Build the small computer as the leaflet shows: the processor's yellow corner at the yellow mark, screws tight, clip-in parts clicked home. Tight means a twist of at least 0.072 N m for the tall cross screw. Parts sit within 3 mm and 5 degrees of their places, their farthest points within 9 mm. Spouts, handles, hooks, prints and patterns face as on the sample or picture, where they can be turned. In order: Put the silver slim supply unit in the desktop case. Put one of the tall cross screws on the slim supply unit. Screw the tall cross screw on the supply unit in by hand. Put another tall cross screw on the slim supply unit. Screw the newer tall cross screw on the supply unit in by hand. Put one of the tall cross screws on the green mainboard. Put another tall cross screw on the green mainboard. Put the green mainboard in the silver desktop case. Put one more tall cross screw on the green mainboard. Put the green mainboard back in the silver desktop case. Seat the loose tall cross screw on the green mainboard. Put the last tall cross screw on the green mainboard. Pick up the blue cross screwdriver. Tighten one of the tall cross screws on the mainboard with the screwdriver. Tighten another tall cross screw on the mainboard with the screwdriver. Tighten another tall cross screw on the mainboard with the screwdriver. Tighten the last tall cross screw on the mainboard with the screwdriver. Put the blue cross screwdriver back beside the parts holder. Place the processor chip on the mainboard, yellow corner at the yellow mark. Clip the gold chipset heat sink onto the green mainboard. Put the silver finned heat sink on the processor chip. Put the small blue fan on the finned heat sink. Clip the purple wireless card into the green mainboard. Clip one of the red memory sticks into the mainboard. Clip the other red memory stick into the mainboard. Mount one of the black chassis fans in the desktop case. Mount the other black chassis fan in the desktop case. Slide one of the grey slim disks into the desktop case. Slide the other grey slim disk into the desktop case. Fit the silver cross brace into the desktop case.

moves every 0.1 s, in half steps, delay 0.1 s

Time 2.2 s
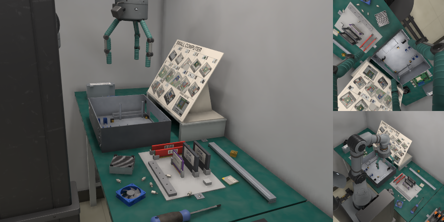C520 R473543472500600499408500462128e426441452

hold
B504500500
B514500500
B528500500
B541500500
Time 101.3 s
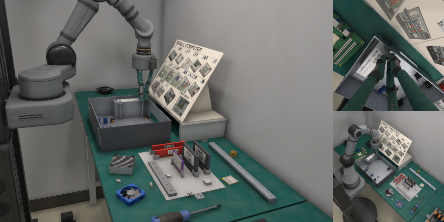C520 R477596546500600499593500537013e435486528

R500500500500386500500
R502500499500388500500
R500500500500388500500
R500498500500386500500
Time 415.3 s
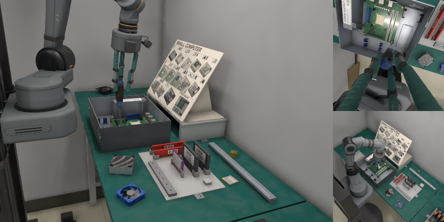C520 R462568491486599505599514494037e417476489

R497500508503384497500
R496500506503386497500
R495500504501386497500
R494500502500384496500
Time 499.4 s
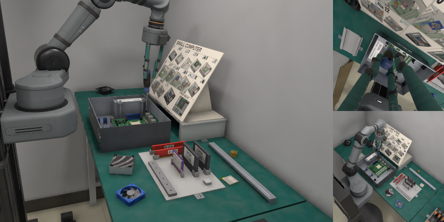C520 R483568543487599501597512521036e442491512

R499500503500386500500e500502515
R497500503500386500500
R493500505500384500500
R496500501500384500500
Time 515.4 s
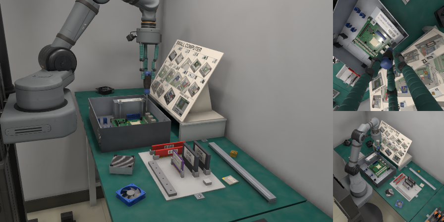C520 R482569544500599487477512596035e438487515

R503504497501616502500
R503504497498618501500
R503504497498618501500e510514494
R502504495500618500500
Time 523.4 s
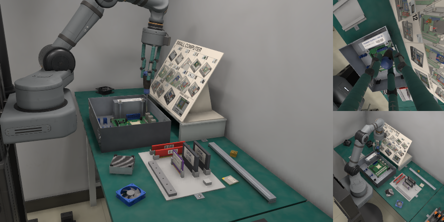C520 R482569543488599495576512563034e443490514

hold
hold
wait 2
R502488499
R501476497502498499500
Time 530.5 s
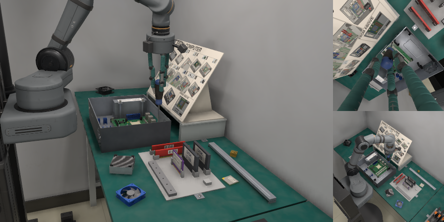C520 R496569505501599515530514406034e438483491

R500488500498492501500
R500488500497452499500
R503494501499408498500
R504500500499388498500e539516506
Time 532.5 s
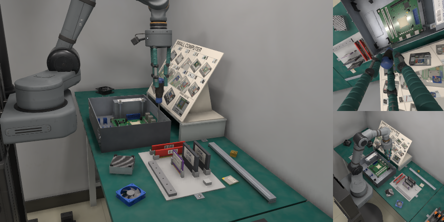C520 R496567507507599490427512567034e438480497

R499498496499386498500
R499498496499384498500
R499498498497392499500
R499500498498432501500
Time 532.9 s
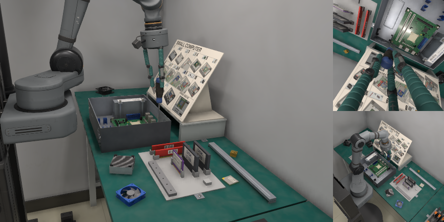C520 R495567506514599499401513490034e432477493

R500500500500474500500
hold
hold
hold
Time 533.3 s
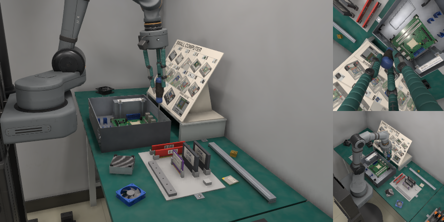C520 R495567506514599501406513470034e431477491

R501502497
R501506497
R499510498
R500512500500508500500
R501508502500548500500
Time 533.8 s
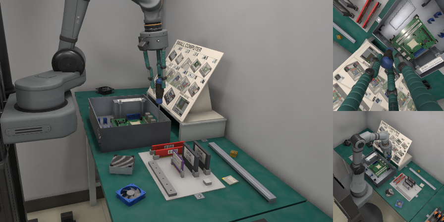C520 R495568506513599501406513470034e432477491

R499504503499588503500
R499504503500610504500
R500504500501614504500
R502504499501614502500
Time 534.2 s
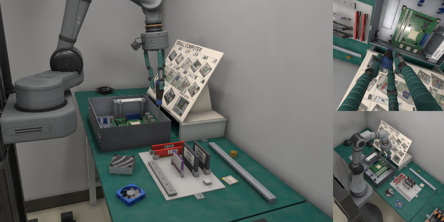C520 R495569507512599494403513523034e434478494

R502504499501614502500
R502504499499616503500e533520517
R502504499501616502500
R501504497501614502500
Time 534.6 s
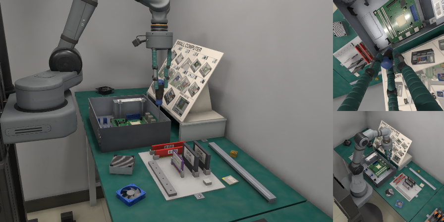C520 R496569507503599488452511587034e440481497

R501504497501614502500
R503504497501616504500
R501504497501616502500
R500504496501616502500
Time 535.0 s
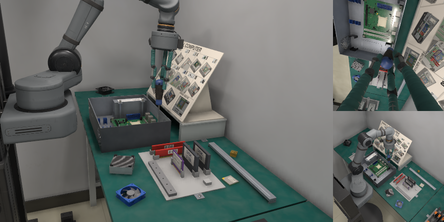C520 R497569507493599491533511594034e447484497

R500504496499614503500
R500504496499614503500
R501504497499616503500e494508490
R499504496499616503500
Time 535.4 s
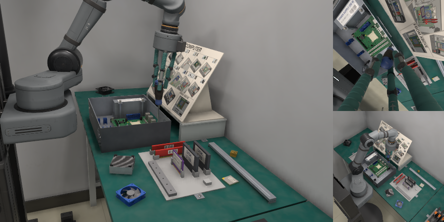C520 R497569506488599501592511538034e450485495

R499504496499614503500
R499504496499614503500
R499504496499614503500
R499504498497614503500
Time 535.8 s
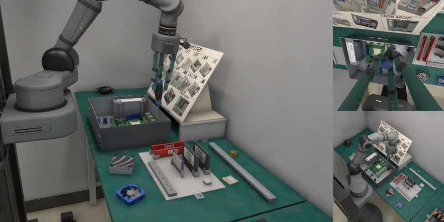C520 R496569506491599511589513457034e446485492

R499504498497606503500
R499504498497568503500
hold
hold
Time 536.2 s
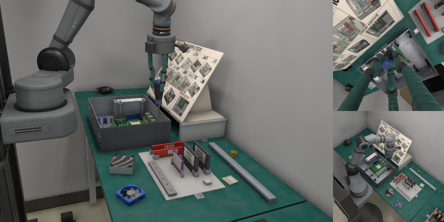C520 R496569505500599515540514409034e439483491

R499504498498500501500
hold
hold
hold
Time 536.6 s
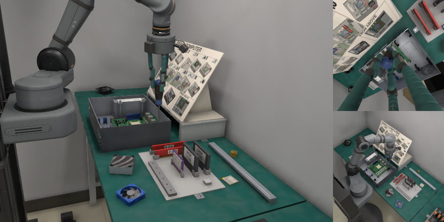C520 R496569505500599515538514409034e439483491

hold
hold
R500496500
R500490500496492501500
R500488500498452501500
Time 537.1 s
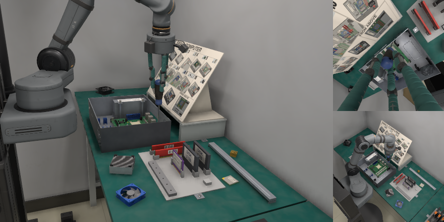C520 R496569505500599515538514409034e439483491

R503494501499410498500
R504500500499390498500e531516507
R503502501499384498500
R500500504499384498500
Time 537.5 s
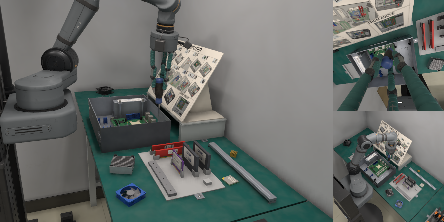C520 R497568505493599511580512442034e444485492

R501500504499384498500
R501500502499384498500
R501500502499384498500
R499500503499386498500
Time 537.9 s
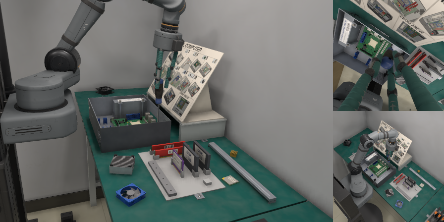C520 R497568506488599502597512523034e449485495

R498500505500386500500
R499498503500384500500
R498498501499384498500
R496500501499384498500
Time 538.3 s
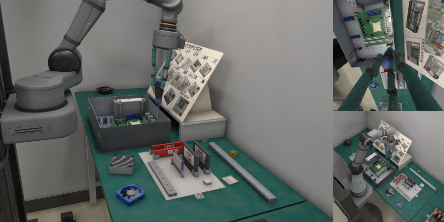C520 R497568506491599491546512588034e448484497

R496500501499384498500
R498498501499386498500
R498498501500386500500e465490494
R497498499500384500500
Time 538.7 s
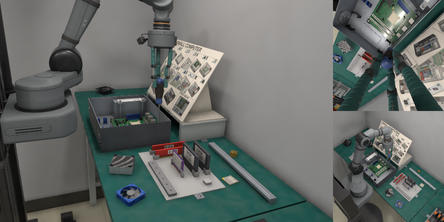C520 R496568507502599488464512592034e441481497

R497498497497384499500
R497498499497384499500
R499500498499386498500
R499500496499386498500
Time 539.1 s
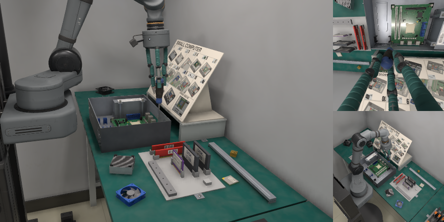C520 R495567507511599493406513533034e434478494

R499498496499392498500
R499498498498432501500
R500500500498474501500
hold
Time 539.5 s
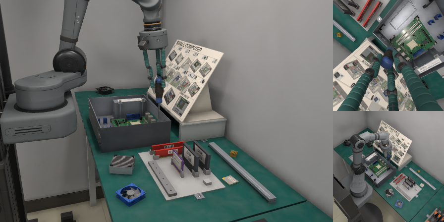C520 R495567506513599502408513464034e431476490

hold
hold
R502502499
R503504501
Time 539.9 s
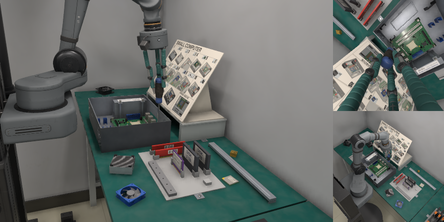C520 R495568506514599502409513462034e431476490

R503508501
R501512502500508500500
R501510502501548502500
R501504502501592502500
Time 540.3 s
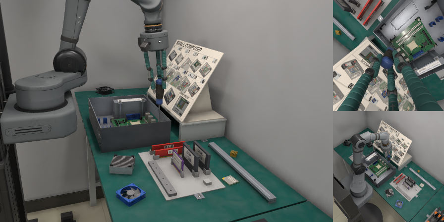C520 R495569506513599502408513464034e432477491

R499504503501612502500
R501504502501616502500
R500504500501616502500e524516523
R502504499501616502500
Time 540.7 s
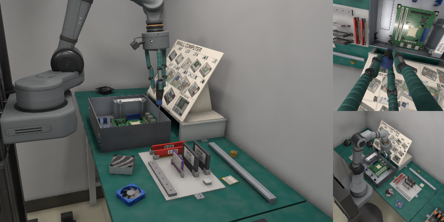C520 R496569507511599492408513536034e435478494

R500504500501618502500
R502504499501618502500
R502504499501616502500
R501504497501616502500
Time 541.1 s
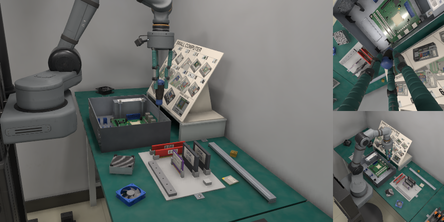C520 R496569507501599488467512594034e442482498

R501504497501616502500
R501504497501612502500
R501504497501586502500
R499504498500556500500
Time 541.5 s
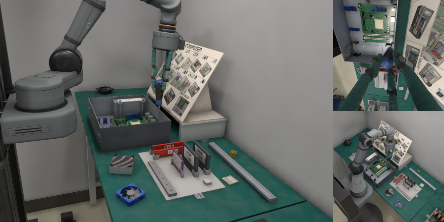C520 R497569507491599492547511587034e449484497

R499504498500542500500e502510499
R500504500500540500500
R500504500498540501500
R502504499500544500500
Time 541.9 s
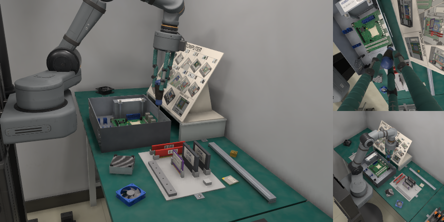C520 R497569506489599496575511565034e449485496

R501504497501570502500
R500504496501598502500
R499504496501614502500
R499504496499616503500
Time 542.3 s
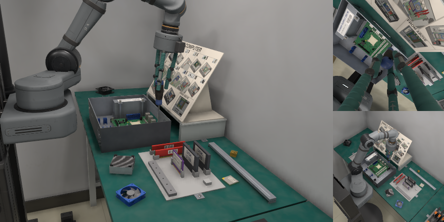C520 R497569506487599503597512520034e450486494

R499504498499616503500
R499504498499618503500
R497504499499616503500
R497504499499608503500
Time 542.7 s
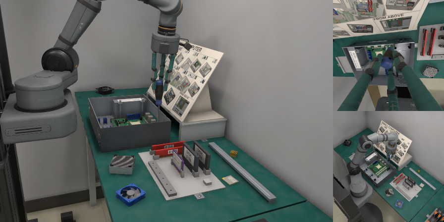C520 R497569506493599512579513440034e445484492

R500504500499570503500
hold
R502504499498504501500
hold
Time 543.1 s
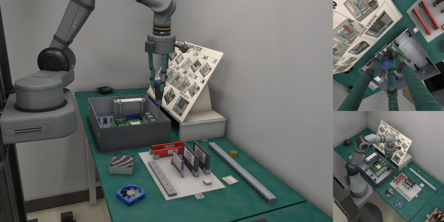C520 R496569506499599514538513409034e440483491

hold
hold
R500496500
R500490500500492500500
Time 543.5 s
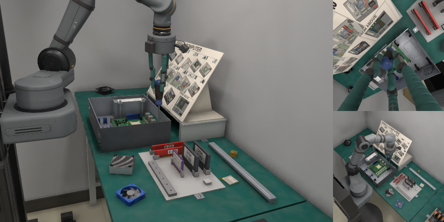C520 R496569506499599514538513408034e440483491

R500488500499452498500
R502494499499410498500e527512504
R504500500497388499500
R503502503499384498500
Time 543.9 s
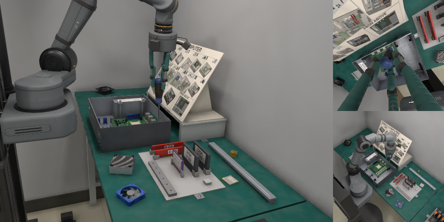C520 R496567505496599513566512426034e442484491

R501500504499384498500
R499500503499384498500
R499500503499384498500
R500500504499384498500
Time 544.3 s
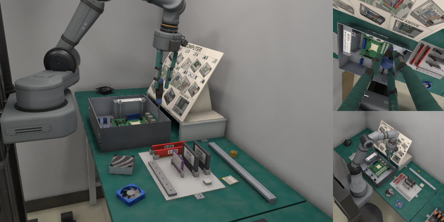C520 R497568506488599504599512502034e448485494

R500500504499386498500
R499500503500386500500
R498500501500384500500
R498500501499384498500
